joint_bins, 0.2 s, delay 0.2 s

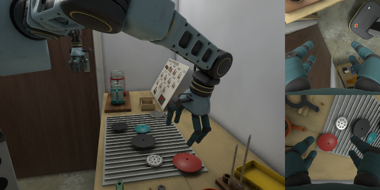R joints 72 105 -96 94 -70 72 88, 292 -529 926, -2 29 -96, 27 92 27, 77, tips 19 -47 131, 19 47 131, -19 47 131, -19 -47 131. L joints 84 64 -88 109 -93 88 -105, 451 277 1000, 0 0 -100, -87 -50 0, 80, tips 19 48 131, 19 -48 131, -19 -48 131, -19 48 131. Torso joints 760. Base. Camera -158 -746 1201, 73 61 -32, 64 -77 -1

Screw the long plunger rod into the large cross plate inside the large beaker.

129 128 138 121 118 137 73 177 128 128 128 128 128 128 128 128 128 128 128 128 128 128 128 128 128 128 128 184 128 128 128 128 128 128 128 128 128 128 128 128 128 128 128 128
